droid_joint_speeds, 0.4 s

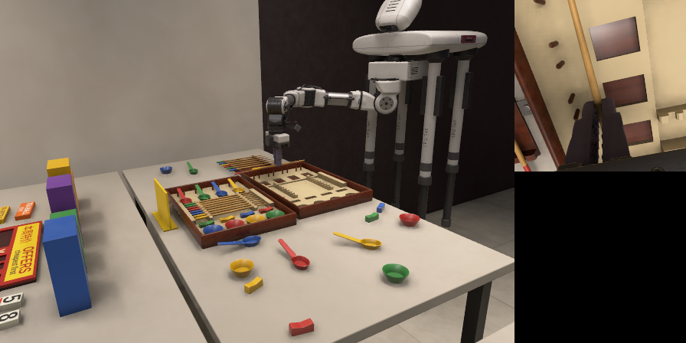R joints 48 95 -90 81 -85 91 -135, 825 -71 79, -1 -1 -100, 19 98 -1, 6. Torso joints 580. Base. Camera 1748 1029 492, -57 -77 -30, -79 61 -4

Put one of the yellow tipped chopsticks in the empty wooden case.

[-0.49, 0.01, -0.02, -0.11, 0.01, -0.01, 0.38, 1.00, 0.000, 0.000, 0.000, 0.000]
